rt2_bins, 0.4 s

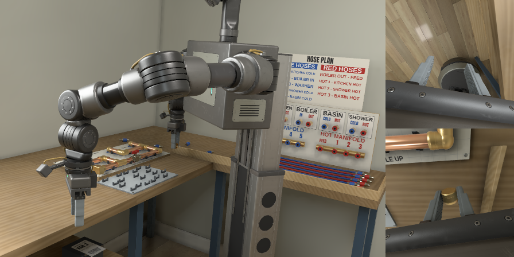R 34 -497 58, 0 0 -100, -69 -72 0, 27. L 579 278 92, 0 0 -100, 2 -100 0, 60. Base. Camera 697 1273 542, -38 -90 -20, -92 38 7

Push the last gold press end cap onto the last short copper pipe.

0 197 129 142 128 128 123 254 128 128 128 128 128 128 115 128 128 128
